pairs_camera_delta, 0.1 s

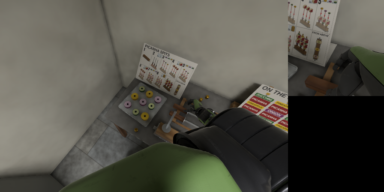R 299 76 882, -38 26 89, 50 -75 43, 48, tips 15 15 124, 24 78 125, 6 78 125, -10 40 66. Base. Camera 895, 0 -50 -87

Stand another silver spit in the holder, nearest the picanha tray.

position x=+0 y=-1 z=+1 rotation rx=+0.0 ry=+0.1 rz=+0.0 grip=+1 thumb thumb_x=+0 thumb_y=+0 thumb_z=+0 index index_x=+0 index_y=+0 index_z=+0 ring ring_x=+0 ring_y=+0 ring_z=+0 | base forward=+0 left=+0 turn_left=+0.0
